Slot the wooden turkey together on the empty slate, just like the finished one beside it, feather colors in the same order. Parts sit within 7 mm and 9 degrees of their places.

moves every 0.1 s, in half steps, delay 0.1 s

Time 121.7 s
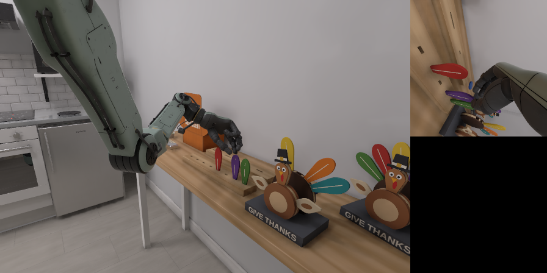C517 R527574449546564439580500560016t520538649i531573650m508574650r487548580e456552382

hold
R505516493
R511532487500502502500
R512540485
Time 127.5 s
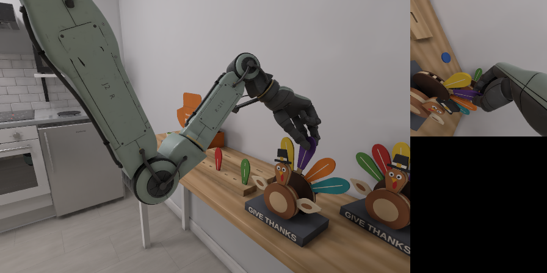C517 R570550393541578453578497563002t520546648i531567650m508567650r487552568e472557359

R498524504500500502500
R498516502
hold
hold
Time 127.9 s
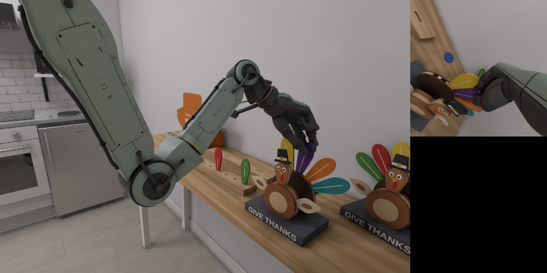C517 R570554394540578453578498562002t520546648i531567650m508567650r487552568e470558358

Rt500505499i499497499m500498499
Rt500499500i500499500m500499500
Ri500501500m500501500
hold
Rt501500500i500502500m500502500
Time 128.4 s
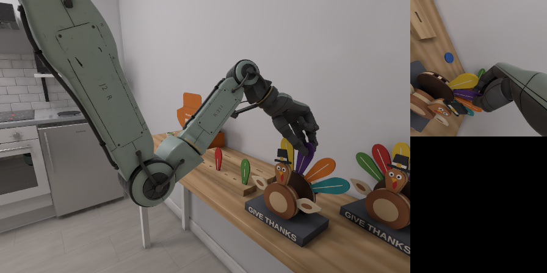C517 R570554394540579453578498563004t519544649i531567650m508567650r487552568e470558358

Rt500499500i500502500m500502500
Rt500495500i500505500m500505500r500500501
Rt500495500m500505500r500498505
Rr500499506
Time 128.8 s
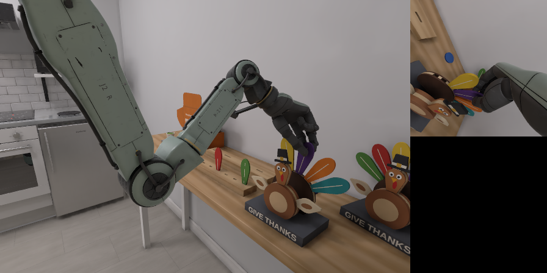C517 R570554394540579453578498563010t519542649i531571650m508571650r487552568e470558358

Rr500499506
R500490502t500499500r500499506
R500470502r500498505
R498454504r500498504
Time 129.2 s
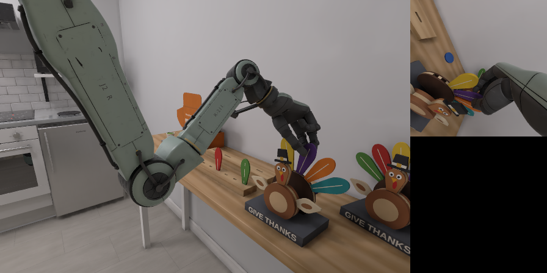C517 R570554394540579453578498563015t519539649i531573650m508574650r487550575e470558358

R498442504
R498440518502500504500
R497444543511500509500r500500501
R494458561518500516500
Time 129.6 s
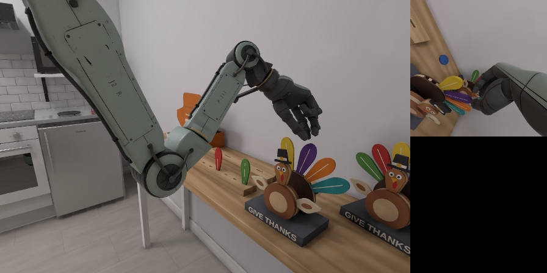C517 R569542396540579454578498563016t519539649i531573650m508574650r487548579e477554364

R493478567524502522500
R487496566529502523500
R483508562531500523500
R476518557531500523500
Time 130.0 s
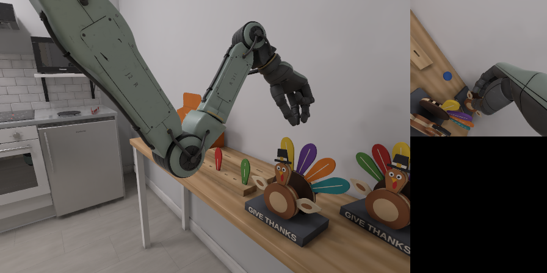C517 R566537413525592471579499562016t519539649i531573650m508574650r487548580e487547373

R472526553533502525500
R469534548533502525500
R466542540531500523500
R461548530531500523500
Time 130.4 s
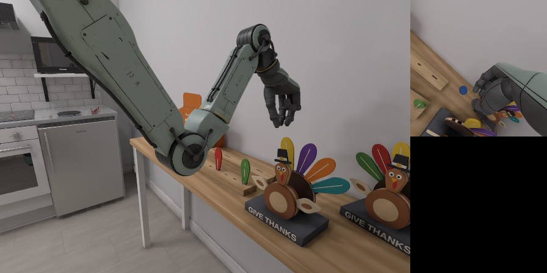C517 R560542424509599490580499561016t519539649i531573650m508574650r487548580e487548371

R458552521533500525500
R457556515533502525500
R461558508531502523500
R460564504531500523500
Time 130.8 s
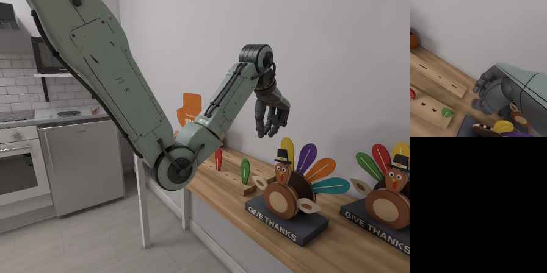C517 R549555431488598516580500560016t519539649i531573650m508574650r487548580e477555361

R460570500528502521500
R466566500522502516500
R476556501513500509500
R488540501
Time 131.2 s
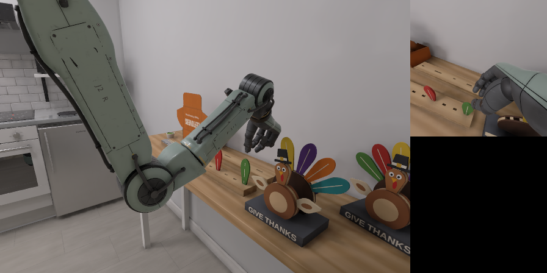C517 R541568432476592532580500559016t519539649i531573650m508574650r487548580e468559353

R496518500502500502500
hold
hold
hold
